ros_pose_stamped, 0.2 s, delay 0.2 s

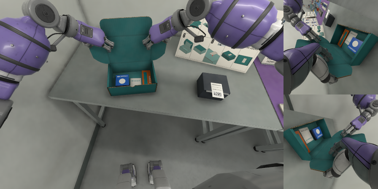R 558 -119 1039, 54 0 -84, -13 99 -8, 56, tips 14 11 124, 24 82 125, 6 82 125, -10 41 66. L 559 131 1040, 54 0 -84, 13 99 8, 56, tips 14 -12 124, 24 -82 126, 7 -83 125, -10 -40 66. Base. Head -6 60. Camera 103 -7 1388, 50 -5 -87, -10 -99 0
right_pose: {position: {x: 0.5582, y: -0.1187, z: 1.0388}, orientation: {x: -0.073, y: 0.956, z: -0.021, w: 0.282}}
right_gripper: {position: 0.0559}
right_thumb: {thumb_x: 0.0145, thumb_y: 0.0112, thumb_z: 0.1243}
right_index: {index_x: 0.0238, index_y: 0.0820, index_z: 0.1254}
right_middle: {middle_x: 0.0063, middle_y: 0.0823, middle_z: 0.1251}
right_ring: {ring_x: -0.0099, ring_y: 0.0405, ring_z: 0.0659}
left_pose: {position: {x: 0.5585, y: 0.1311, z: 1.0396}, orientation: {x: 0.076, y: 0.956, z: 0.022, w: 0.281}}
left_gripper: {position: 0.0557}
left_thumb: {thumb_x: 0.0142, thumb_y: -0.0121, thumb_z: 0.1239}
left_index: {index_x: 0.0239, index_y: -0.0824, index_z: 0.1258}
left_middle: {middle_x: 0.0071, middle_y: -0.0832, middle_z: 0.1248}
left_ring: {ring_x: -0.0101, ring_y: -0.0402, ring_z: 0.0664}
base: {forward: 0.0000, left: 0.0000, turn_left: 0.000}
head: {pan: -0.101, tilt: 1.050}

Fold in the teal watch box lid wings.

right_pose: {position: {x: 0.5559, y: -0.1167, z: 1.0407}, orientation: {x: -0.019, y: 0.958, z: -0.005, w: 0.285}}
right_gripper: {position: 0.0546}
right_thumb: {thumb_x: 0.0163, thumb_y: 0.0124, thumb_z: 0.1244}
right_index: {index_x: 0.0238, index_y: 0.0819, index_z: 0.1254}
right_middle: {middle_x: 0.0060, middle_y: 0.0818, middle_z: 0.1251}
right_ring: {ring_x: -0.0100, ring_y: 0.0409, ring_z: 0.0654}
left_pose: {position: {x: 0.5566, y: 0.1291, z: 1.0410}, orientation: {x: 0.018, y: 0.958, z: 0.007, w: 0.285}}
left_gripper: {position: 0.0529}
left_thumb: {thumb_x: 0.0183, thumb_y: -0.0132, thumb_z: 0.1249}
left_index: {index_x: 0.0236, index_y: -0.0823, index_z: 0.1258}
left_middle: {middle_x: 0.0052, middle_y: -0.0808, middle_z: 0.1252}
left_ring: {ring_x: -0.0101, ring_y: -0.0400, ring_z: 0.0663}
base: {forward: -0.0001, left: 0.0000, turn_left: 0.000}
